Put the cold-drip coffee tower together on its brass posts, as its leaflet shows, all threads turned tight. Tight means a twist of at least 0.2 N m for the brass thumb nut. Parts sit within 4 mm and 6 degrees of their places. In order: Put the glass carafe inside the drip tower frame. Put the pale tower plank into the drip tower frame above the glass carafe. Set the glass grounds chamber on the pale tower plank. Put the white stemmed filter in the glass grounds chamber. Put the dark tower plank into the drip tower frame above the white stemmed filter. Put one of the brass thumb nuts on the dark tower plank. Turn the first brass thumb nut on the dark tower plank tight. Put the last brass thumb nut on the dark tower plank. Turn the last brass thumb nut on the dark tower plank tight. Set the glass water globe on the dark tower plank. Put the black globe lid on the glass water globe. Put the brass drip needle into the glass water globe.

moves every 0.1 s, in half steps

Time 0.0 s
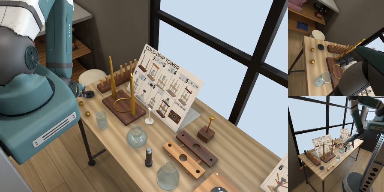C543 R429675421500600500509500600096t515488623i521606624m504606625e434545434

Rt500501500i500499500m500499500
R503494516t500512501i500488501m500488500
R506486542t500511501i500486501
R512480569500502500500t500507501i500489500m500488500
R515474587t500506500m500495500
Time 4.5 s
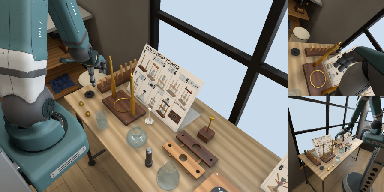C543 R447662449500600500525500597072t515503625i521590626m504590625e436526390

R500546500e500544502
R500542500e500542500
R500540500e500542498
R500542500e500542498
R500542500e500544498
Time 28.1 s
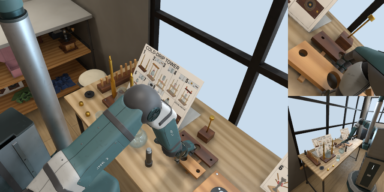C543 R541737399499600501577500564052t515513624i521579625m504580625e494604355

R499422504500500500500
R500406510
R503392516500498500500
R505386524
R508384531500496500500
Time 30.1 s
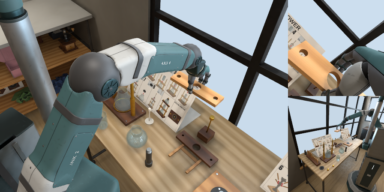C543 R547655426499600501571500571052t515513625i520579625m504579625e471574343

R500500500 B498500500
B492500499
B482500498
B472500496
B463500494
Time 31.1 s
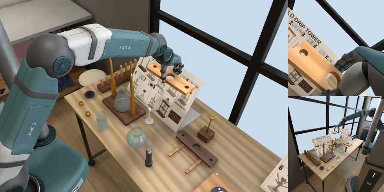C543 R520655444499600501573500569052t515513625i520579625m504579625e445574361

B428501493
B426501492
B426501492
B427501493
B429500493
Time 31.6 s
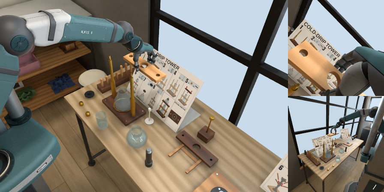C543 R493655463499600501575500566052t515513625i520579625m504579625e416574382

B432500493
B437500493
B444500493
B451500494
B459500494
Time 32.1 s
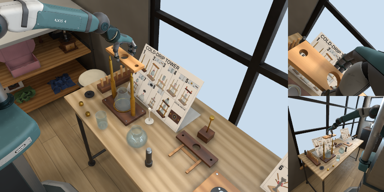C543 R473655479499600501576500565052t515513625i520579625m504579625e392574400

B467500496
B476500497
B486500498
hold
hold
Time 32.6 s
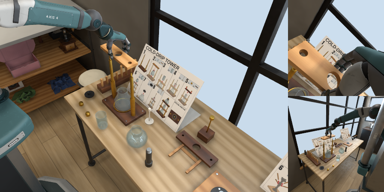C543 R467655483499600501577500564052t515513625i520579625m504579625e384574406

hold
hold
R502508500 B500500500
R506518499498500500500
R504530499t501534492i501478496m500487497
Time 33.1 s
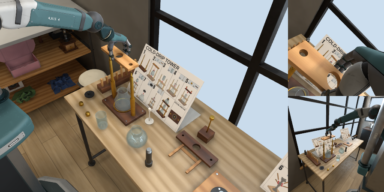C543 R468657483499600500577501564052t515513625i521579625m504579625e385574407

R500534500
R498534498
R500528498500500500500
R500522498
R500518500
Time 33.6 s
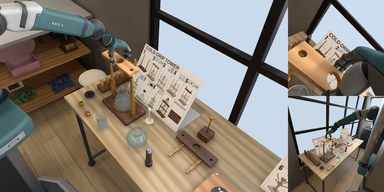C543 R468665483499600500577501564052t514513625i522579625m504580625e387577408

R500518500
R500520500
R500524498
R500524500t503534492
R500522500
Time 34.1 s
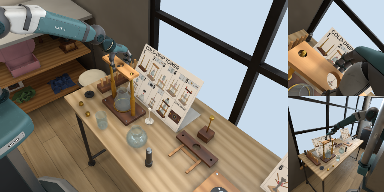C543 R468671483499600500577501564052t514513625i522579625m504580625e388578410

R500518500
R498516498
R498520498
R500532498
R500546498t504534492
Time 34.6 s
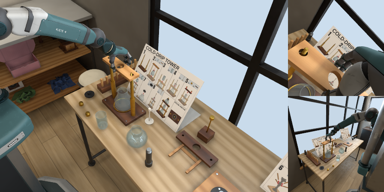C543 R468674483500600501577500564051t514513624i523579625m504579625e389579411

R498558498
R500554500t503526492i498478494m501486497
R500552502t501516495i498483495
R500560502t500510498i499486497m500492500
R500580500t501512497i499488497
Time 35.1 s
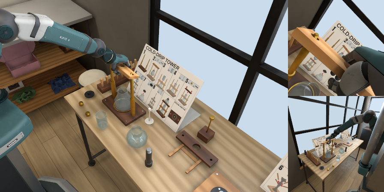C543 R468684483502600503577497564008t517538619i521563623m504559622e393584413

R500598500m500498500
R507506505500500500500
R507508507
hold
hold
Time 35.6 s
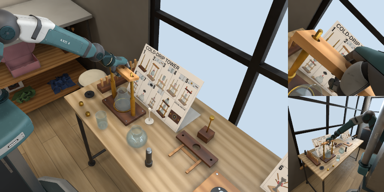C543 R468687484504600507578493563007t515539619i520565623m504558622e392584414

R510512500
hold
R512512498
R513512493
R515512491
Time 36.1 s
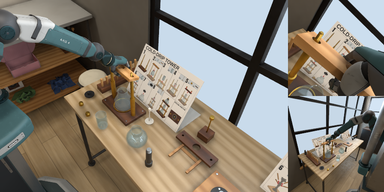C543 R467687484503600507578493562007t514539619i520564623m504558622e392584414

R514510489
R514510487
R515510485490498502500
R515508485
R513506485
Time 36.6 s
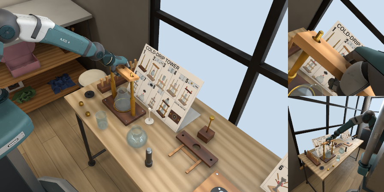C543 R467686484503600505577494563007t516539619i520564623m504558622e392584414

R513506485
R511502485
R510486488t499514496
R507464493497502507500t499514496
R502436498497502507500
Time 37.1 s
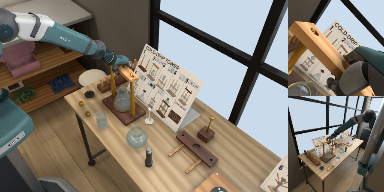C543 R470682481504600503577495563008t519538620i521564623m504558622e392582412

R497416505
R493410507495500507500
R495392513
R495384515499498504500t499522492
R496384513
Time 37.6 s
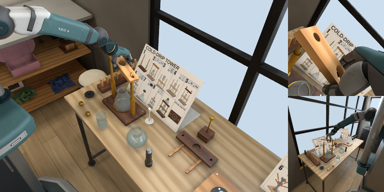C543 R470672481496600498577504563038t518522624i520575626m505575628e389578409

R489496488504500497500
Rt500536489i500471492m500480492
hold
Rt500530491m500488496
R513506504
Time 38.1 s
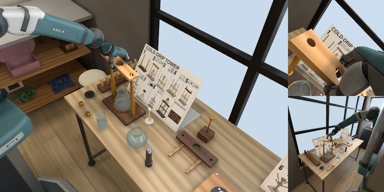C543 R467673480499600500577501563031t518524623i522572625m505569625e389578409

R511504502500502500500
R495488493504502497500
R491484494507504496500
R498490500512508498500
R503492505512510498500t503530491i498474493m500490497
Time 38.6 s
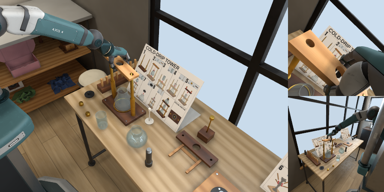C543 R467672480501600505580496560031t516524623i522572625m504569625e387577408

R504490507513508495500
R504492507511506496500
R501496506508506498500t504530490i499476493
R501496504506504499500
R500496500
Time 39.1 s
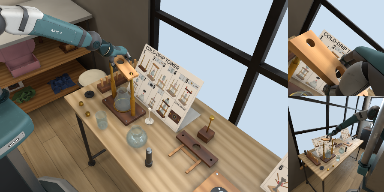C543 R468670482503599513582490556031t518524623i521572625m504568625e387576408

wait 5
R502498498
hold
hold
hold
R498500500t503527492i499477494m500492498
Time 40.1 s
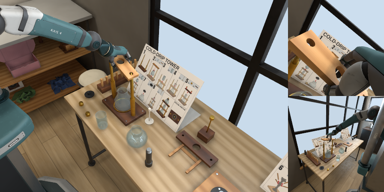C543 R468670482504599513582490556031t518524623i521572625m504568625e387576407

R498504500498496498500t502522495i499481496m500494499
R496504501497496496500t502518497i500484497m500496499
R498504500499496496500t501515497i500485497m500497499
R498506500500498498500t501514498i500486498
R498510500t501514498i499487498m500498500
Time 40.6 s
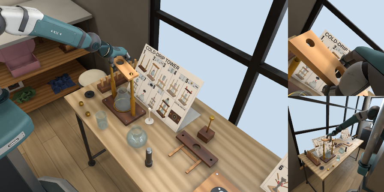C543 R468672482505599512581489558034t518522624i521572625m504569626e387576408

R498510500t501513498i499488498m500499500
R500508500t502512498
R500508500i500489498
R498508500
R498508500t501511498
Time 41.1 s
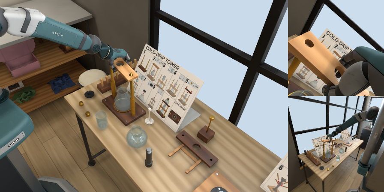C543 R468674482505599512581489558034t519522624i521573625m504569626e388577409

R498508500t500511499
R498508500
R496510503
R498510502500498500500m500499500
R498510502
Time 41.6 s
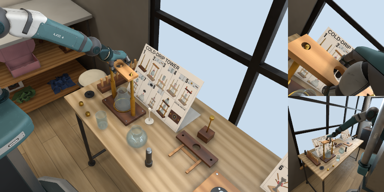C543 R468677482505599511580489559035t518521624i521573625m504569626e388578409

R498508500
R498506500
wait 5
R498500500
hold
hold
hold
R500498500t502515498i500488498
R502498500t502515497i500487498
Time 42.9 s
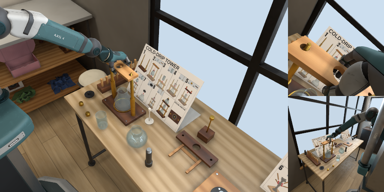C543 R467678483505599511580489559035t518521624i521573625m504569626e389579410

R504498499498500502500t502515497
R504498497t502515497
R502500498
R500502498
R500506500
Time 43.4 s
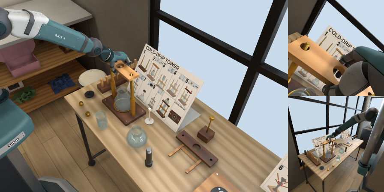C543 R468678482504599511580490559034t518523624i521573626m504569626e389579410

R500506500
R500506500
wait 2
R500500500t502518496i499484496m500497499
R500496500500500500500t502519496i499483496
R500496498
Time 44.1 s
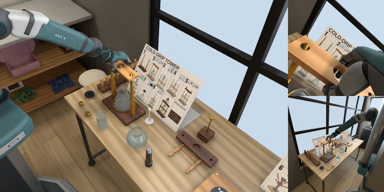C543 R468678482504599511580490559033t519523624i521573625m504568626e389579410

hold
hold
hold
R502498498
R502498498498498500500
R502500498
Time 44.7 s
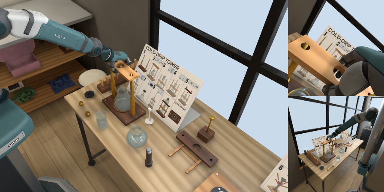C543 R468678482505599511580490559033t519523624i521572625m504568626e389579410

R500504500
R500504500
R500502500
R500504498
R500504500
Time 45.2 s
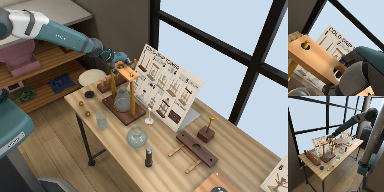C543 R468679482504599510580491559033t519523624i521572625m504568626e390579410

hold
R500500500
hold
hold
R500516498
R500532498
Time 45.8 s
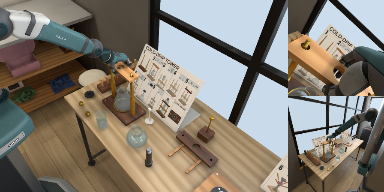C543 R468680482504599510580491559032t519523624i521572625m504568626e390580410

R500544500
R500546500
R500546498
R500546498
R500544500
